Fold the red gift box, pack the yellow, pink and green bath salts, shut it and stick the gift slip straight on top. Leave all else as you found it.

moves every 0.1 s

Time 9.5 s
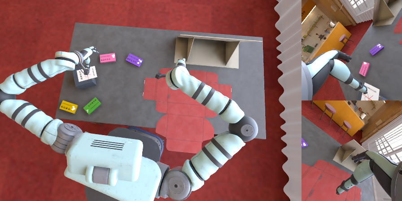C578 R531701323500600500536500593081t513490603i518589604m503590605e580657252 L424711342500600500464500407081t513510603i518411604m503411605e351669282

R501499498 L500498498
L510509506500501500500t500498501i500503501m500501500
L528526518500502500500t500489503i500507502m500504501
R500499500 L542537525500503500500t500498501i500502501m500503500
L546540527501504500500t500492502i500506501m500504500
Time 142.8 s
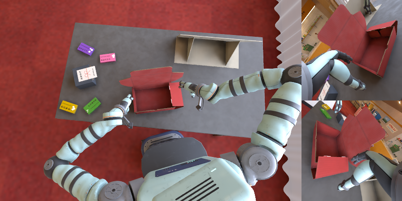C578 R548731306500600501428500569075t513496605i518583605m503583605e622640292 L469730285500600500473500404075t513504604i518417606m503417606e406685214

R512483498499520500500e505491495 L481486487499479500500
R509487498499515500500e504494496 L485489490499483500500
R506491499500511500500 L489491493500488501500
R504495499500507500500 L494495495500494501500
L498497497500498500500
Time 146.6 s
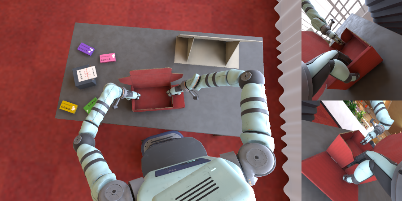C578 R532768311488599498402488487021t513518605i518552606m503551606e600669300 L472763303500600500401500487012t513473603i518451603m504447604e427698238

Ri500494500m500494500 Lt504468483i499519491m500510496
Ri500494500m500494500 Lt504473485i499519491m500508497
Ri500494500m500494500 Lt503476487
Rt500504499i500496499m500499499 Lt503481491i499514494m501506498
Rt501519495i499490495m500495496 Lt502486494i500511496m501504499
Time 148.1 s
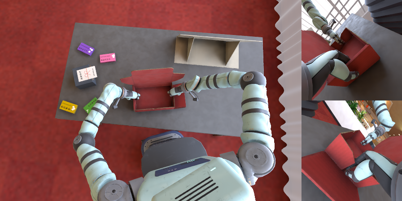C578 R531769311487599507402488486000t513531602i517540604m503540605e603672298 L472763304500600500401500487014t513473604i518447605m504447605e427698238

R501505497513500502500
R501505498513500502500
R501506498513500502500t503522489i499483490m502491494
R501507499508500501500t501508497i500494497m501497498
R501507500503500501500t500499500i500501500m500501500 Lm500501500
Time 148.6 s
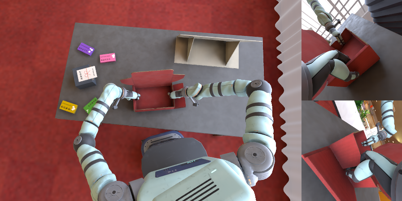C578 R531770311483595528402488483000t513531602i517541604m502541605e612680293 L473763303500600500401500487015t513474604i518447605m503447605e427698238

R501507500t501498500i500501500
Ri500501500m500501500
R501504500t501496501i500501499m500501499
Rt501491502i500506499m500507499 Lm500501500
Rt501486504i500511500m500513500
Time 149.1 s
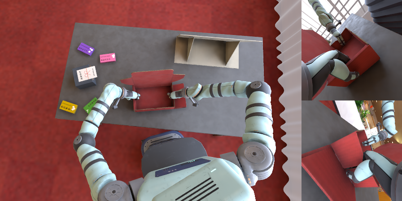C578 R531771311483594528402487483001t512532600i518546604m502545605e612682292 L472763304500600500401500487015t513474604i518447605m503447605e427698238

R501502499t501483504i500512500m501513500
Rt501481505i500507501m501507501 Li500501500
Rt502480504i500502501m501501500
Rt502479503 Li500501500
Rt502478503i500499500
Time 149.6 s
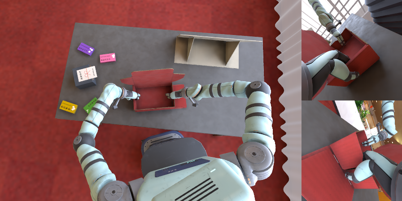C578 R531771311483594528402487483016t512527603i518556605m503556605e612682292 L472763303500600500401500487016t513474604i518446606m503446606e427698238

R503504500t502478503
R503508500t503477503 Lm500503499
R504512500t503476502 Li500502499
R504512500t504476502 Li500503499
R504509501500500499500t506470501i500504500m500504500 Lm500505498
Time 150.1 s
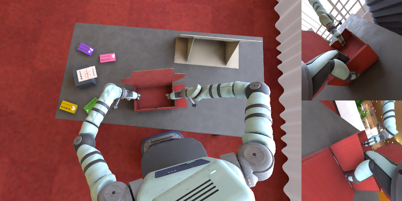C578 R530771310483594529402487483017t509526603i518555605m503555605e612682292 L473763303500600500401500487016t513474604i518446606m503445606e428698238

R503501502498501497500t508466500i500506500m500505500 Li500504499
R503492502495502495500t510465499i500506500 L499496500t500503500i500500499m500502498
R504481500493502494500t509466498i500503500 L495477492500499501500t500509500i500494499m500496498
R504471496492502494500t507471496 L492458483500497501500t500514500i499489499m500491498
R502459489489502494500t503490497 L494456479500491500500t500517500i500482500m500482499
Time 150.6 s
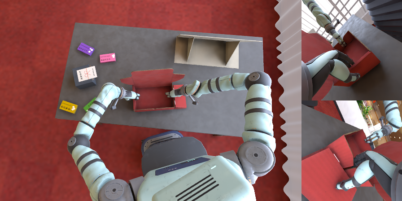C578 R531764311492598520401495486056t518492603i518561605m503560605e606668299 L471755301499600500401499485028t513481605i518440605m503441604e421693234

R503454486487505494500t503488496i500513500m500514500 L493465481500484499500t500519500i500481501m500479500
R507460489489512496500t497499501i500519500m500519500 L493474484500478499500t500518500i500483500m500481500
R512469494493518498500t495502502i500520500m500520500 L494480487500474500500m500488501
R515475498496522500500t495508504 L495483488500472500500
R516478499498525501500t495508503 L496483488500472499500
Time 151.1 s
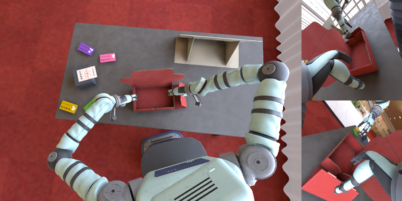C578 R536745306500600506401499513080t516489603i518582605m503581605e610648299 L467741292499600500416500445074t513504605i518418605m503417605e408684221

R516479499498525501500e530499488 L495483488500472499500
R516479499498525501500t498504501e526497488 L494483487499472500500
R515479499499525501500e521496489 L494483487499472500500
R515479499499525500500e517496490 L493483488500472500500
R515480499499525500500e515496491 L493484488500472500500
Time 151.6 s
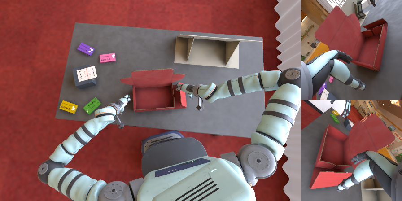C578 R545734306501600502418499558075t513495605i518583605m503582605e624647292 L464732286500600500456500410075t513504605i518417605m503416605e403681212

R516480499499525500500 L494484488500473500500
R514482499499522501500 L496485489500476500500
R511485499499518501500 L496488491500479500500
R508489499499513500500 L497491493500485500500
R506492499500509500500 L498493495500490500500
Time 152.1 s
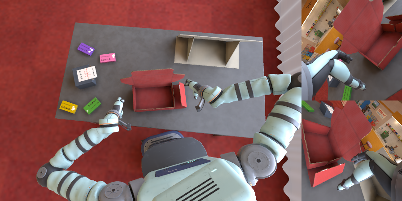C578 R552726306500600500446500584075t513495605i518583605m503582605e629644288 L461725281500600500496500400075t513504605i518417605m503416605e403681209

R503495499500505500500
L500498499500498500500
hold
hold
R495505501498490497500t500501500i500497500m500497500 L512505507500514500500t500498500i500504500m500502500
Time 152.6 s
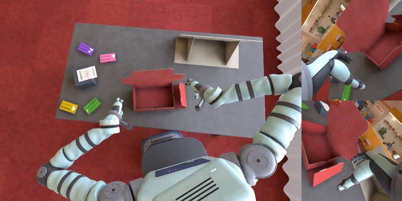C578 R552725306500600500449500586075t513495605i518583605m503582605e629644288 L461725280500600500501500400075t513504605i518417605m503416605e403681210

R491512502497480494500t500507500i500492500m500492500 L523511516500527500500t500492500i500509500m500508500
R489514503496477493500t500510500i500488500m500488500e481495512 L527512520500531500500t500489500i500513500m500512500
R489513503496477493500t500509499i500489500m500488500e475491513 L527513520500532500500t500489500i500513500m500512500
R489513502496477493500t500508499i500489500m500489500e474492513 L527513520500532499500t500490500i500513500m500512500
R489514501496477493500t500509500i500495500m500495500e471492513 L527512519500532499500t500489500i500512500m500512500
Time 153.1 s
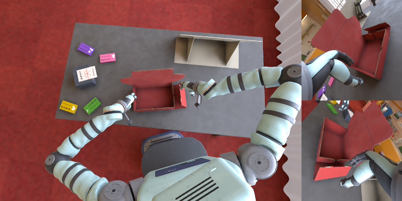C578 R547733307514599495420514558050t513506605i518569605m503569605e619641294 L474732291500600499448499415048t513492605i518433605m503430606e408684221

R489513501496477493500t500504500i500495500m500496500 L527511519501532499500t500490500i500505500m500511500
R490513501496477493500t500504500 L527512519501531499500t500491500i500504500m500506500
R490513502496477493500t500503500m500498500e460494511 L526512519500530500500t500497500m500504500
R489513503497477493500i500497500m500498500e467504509 L524514518500528500500i501500500m500501500e530509529
R491514501497479494500t501514498i500490498m500494499e477513507 L521517514501523500500t500493498i500505499m500504499e528514523
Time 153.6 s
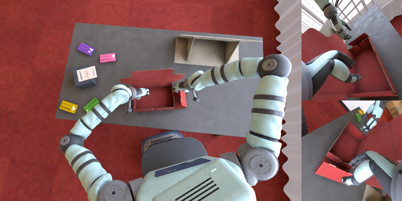C578 R541741309529596498406529518039t513513605i518564606m503564605e599637300 L488740302500600499410500457029t513482605i518441605m503441606e421687239

R494517499497482494500t500504500i500497500m500497500e485522506 L517522510501517500500t500498500i500501500m500501500
R498514500498487496500t500503500i500498500e492520504 L512523508501511500500
R504517499499492498500t500507499i500496500m500496500e499517502 L508530505501507500500m500499500
R507518499t499499500i500501500m500499500e502517501 L505535502
R509519499e502516501 L504538500
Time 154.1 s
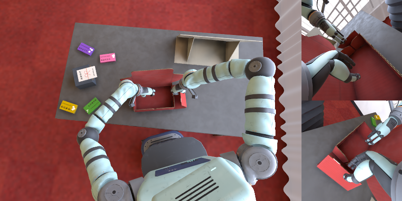C578 R541751310535594501406535497023t513522604i518557605m503559605e595647302 L495756306500600499403500476026t513480605i518442605m503442605e433696244

R510520499m500502500e501517501 L502536499
R509518500 L501529499
R505509499 L500519499
L500513498
L500510499
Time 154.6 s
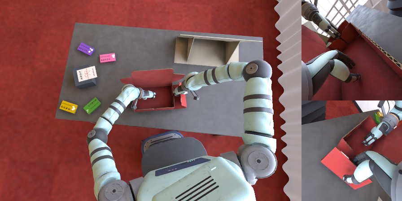C578 R545759310535594501406535497030t513518604i518560605m503561605e596653302 L495771306500600500403500476026t513480605i518442605m503442605e439703243

Rt500503500i500498500m500497500 L500509499
Rt500505500i500496500m500495500 L500509498
R500500501i500496500 Li500499500
Rt500504500i500496500m500495500
Rt500504500i500496500m500495500 Lm500499500
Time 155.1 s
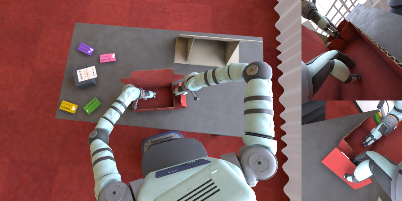C578 R545759309535594501406535497021t513523604i518556605m503556605e596653302 L496771307499600500403499475027t513482605i518442605m503442605e441703243

Ri500496500m500495500 Lt499497500
Rt500504500i500495500m500495500 Li500498501
Rt500504500i500495500m500495500
Rt500504500i500495500m500495500 Lt499496500m501499501
Rt500504500i500495500m500495500
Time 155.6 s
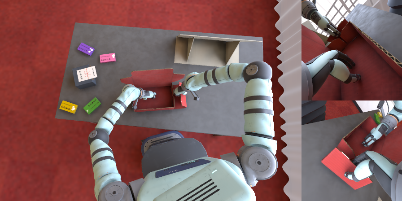C578 R545759309535594501406535497008t513528604i518549605m503548605e596653302 L496771307499600500403499475028t513482605i518442605m503441605e441703243

Rt500504500i500495500m500495500 Lt499496499
Rt500504500i500495500m500495500 Li500497501
Rt500504500i500495500 Lt499495499m499500500
Rt500507498i500496498m500497498
Rt502521490i499487493m501493495 Li500496501
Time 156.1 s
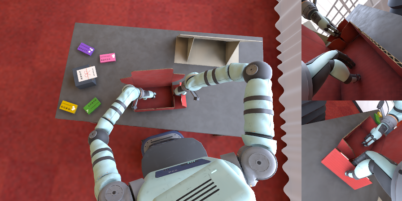C578 R545758309535594501406535497000t513531605i518543606m503544606e596653302 L496771307500600500403500475028t513482604i518442605m503441605e441704243

Rt505533480i498480487m501489492 Lt499494500
Rt505535478i497478486m501487492
Ri496478487
Lt499494499
Rm500486492 Lt499494499
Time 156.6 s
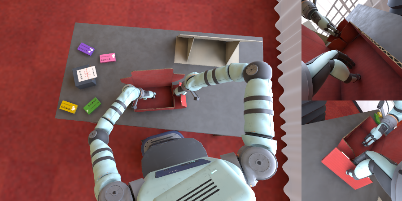C578 R545758309535594501406535497000t513534603i518543605m504544605e596653302 L495771307500600500403500475027t513481605i518442605m503441605e441703243

Rt506532480i498477486 Lt499493499i501496500
Lm501500500
Li501496501
hold
R500499502
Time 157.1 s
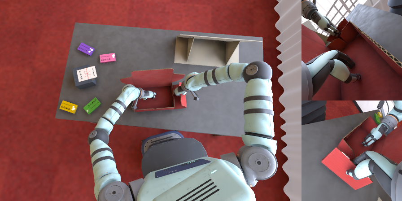C578 R545758309535594501406535497000t513534603i517543605m503544605e596653302 L495771307500600500403500475027t513481605i518441605m504441605e441703243

Lt498493499
L500509498500501500500
hold
Li500497501
R500498501
R499494501500500499500
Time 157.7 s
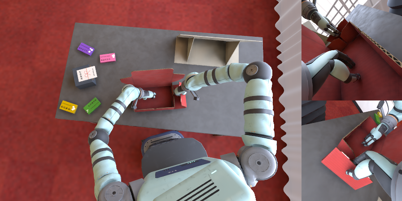C578 R545758309535594501406535497000t513534603i517543605m503544605e596653302 L495771307500600500403500476027t513480605i518441605m504441605e441703243

R497490501500500498500
R494487501500500497500
R491484501500500496500
R488483501500500495500 Lt498493499
R486484501500500494500
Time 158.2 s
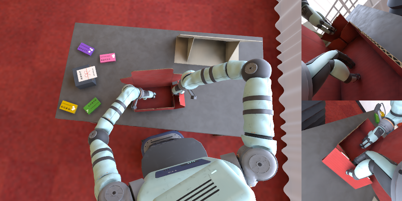C578 R541751309541591501409541497000t513534603i517543605m503544605e592648302 L495771307500600500403500476027t513480605i518441605m504441605e441703243

R484485501500500494500
R482486500501500494500
R480488500501500493500
R480491500500500492500 Lt497493499
R480492500500500493500
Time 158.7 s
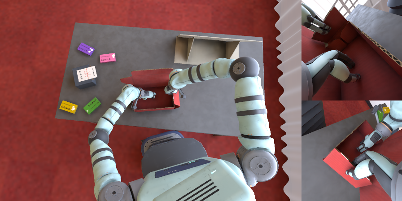C578 R532745309552585501415552497000t513534603i517543605m503544605e579644302 L495771307500600500403500476027t513480605i518441605m504441605e441703243

R481494501500501495500
R485496501501500496500e478497496
R490496500501500497500e483498497
Re493500499
R498497501t503518492i499488494m501492496 Li501498500
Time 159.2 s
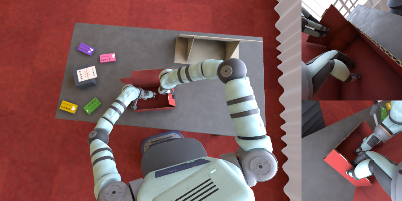C578 R525744308558581502419558497000t513534603i517543605m503544605e570644301 L495771307500600500403500476027t513480605i517441605m504441605e440704243

R499497501500500500500t500501500i500500501m500499500
Rt500499500i500501500m500501500
Rt500499500i500502500m499502500
Rt500499499i500502499m500502499 Li501499501
Rt500498499i500503499m500503499 Lm499500500
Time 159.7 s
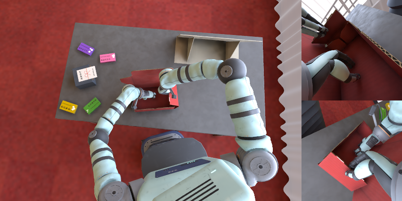C578 R525744308558581502419558497002t513531604i517545605m503546605e569644300 L495771307500600500403500476027t513480605i518440605m504441605e441703243

Rt500492500i500509500m500509500
Rt500486500i500514500m500514500
Rt500486501i500515501m500514501
Rm500510500 Li500500501
hold
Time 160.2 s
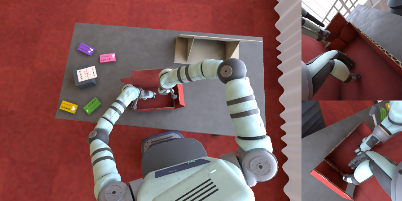C578 R525744308558581502419558497032t513517604i518561605m503561605e569644300 L495771307500600500403500476027t513480605i518440605m503441605e441704243

hold
Li500499500
Lt499497499
R504494500500500506500 Lt500498499
R511484499499500516500 Lt500499499m501500500
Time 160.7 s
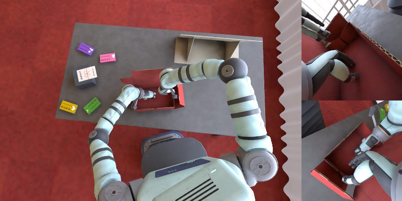C578 R525743308555583502417555497036t513515604i518563606m503563605e572643301 L495772307501600500403501476023t511476604i518441605m503441605e441704243

R520480499499500523500t500498500i500503500m500502500 Lt501500500
R529485499499500526500
R536494499498499526500 Lt501501501
R543503499498499526500 Lt502502501m500500501
R547509500498499525500 Li500498501
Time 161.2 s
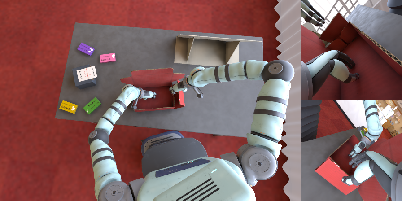C578 R540738308511599500401511495039t512513604i518565605m503565605e613646297 L496772307501600500403501476023t511477604i518442605m504442605e441704243

R549512501499499524500 Lt502502501
R547512502499499523500 Lt503503501
R541510502499499521500 Li500497501
R532507501500500517500 Lt503503501m499498501
R522505501500500512500e517525473 Lt504503501i500496501
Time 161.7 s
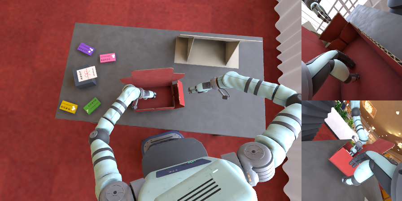C578 R562743309472596498404472494040t512513604i518566605m503565605e643670275 L496771307500600500403500476023t511478604i518443605m504443605e441704243

R512503500499500507500e508519483 Lt504504501m499497501
R504502500e503511491 Li500495502
R500500500500500501500 Lm500497501
Lt505505502
Li499494501m500497501
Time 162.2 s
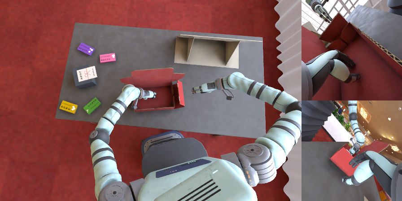C578 R565744309466594498406465494040t512513604i518565605m503565605e646675270 L496771307501600500403501476025t513479604i518443606m503441605e441703243

hold
Lt503505501i499493501
hold
L498509498i500493500
R498499500 Lm501499500
Lt501503500
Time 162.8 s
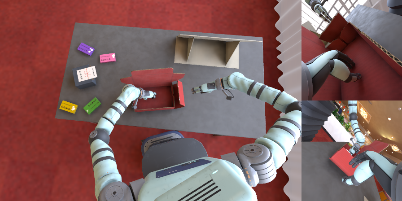C578 R565744309466594498406465494040t512513604i518565605m503565605e646675270 L496771307500600500403500476029t515481605i517440605m503440605e441703243

Lt500503500
hold
Lt499500500i500498500
R498500500 Lt499489498i500505499m500503499
R497505501 Lt500480494i500512497m500506498
R496511502500499500500e495517499 Lt501470489i499519495m500510497
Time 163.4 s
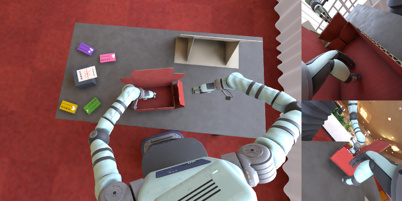C578 R564746309465594497406465493040t512513604i518565605m503565605e645676270 L495772306499600500403499476021t514478603i518445604m504444604e441703243

R495519503e493527496
R495526503e489532495 Lt498508502i500492502m500495502
R496532503e486533495 Lt498519506i501485505m500490504
R496532502e485528497 Li501482505m500488505
R497518500e491515499 Lt499517504i501482504m499489504
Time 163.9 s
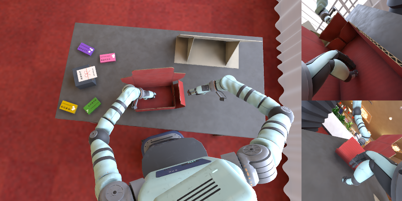C578 R562761310465594497407465493040t512513604i518565605m503565605e639692268 L496772307500600500403500476011t514470602i517449603m504445603e441704243

Re498503500 Lt499517504i501481504m499490504
R499499500500500499500 Lt499517503i501482503m499490504
R500499500500500500500 L500499500500500500500t499516503i501484503
Lt499515502i501485502m500492503
Lt499505501
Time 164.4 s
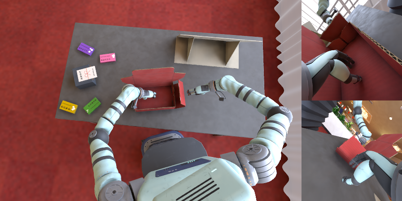C578 R562762311465594497407465493040t512513604i518565605m503565605e638693268 L496771307501600500403501476040t513487606i519431607m503439606e441703243

Lt500498499i500498500
Lt499496499i500504499m500495501
R498500499 Lt500494499i499510499m500496501
R492508500e491513498 Lt500495499i499511499m500497501
R486517500500500502500e483524497
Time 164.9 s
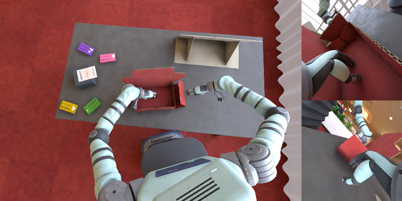C578 R560765311465594497407465493040t512513604i518565605m503565605e637695267 L496771307501600501403501476031t513482605i518439606m503438606e441703243

R487515500500500506500e483527492 Lt500497500m500498501
R492507499500500511500e486526487 L499501498
R493501498500500514500e485525486 Lm500499500
R489498498499500515500t500499500i500501500m500502500e482525487
R483494498499500516500e478524489
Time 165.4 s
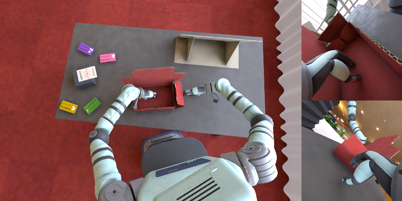C578 R554767311444583495418443493040t512513604i518566605m503566605e628709261 L496771307500600501403501476028t512480605i518441606m503439606e441703243

R478489498499500515500t500498500i500502500m500503500e477522489 Lm500500501
R474482497499500512500t500497500i500503500m500504500e480518490 Lm500501501
R474478497500500508500t500498500i500502500e484514491 Lm500501500
R476478497500500504500t500495500i500504500m500507500 Lm500502500
R477480497t500498500i500502500m500505501
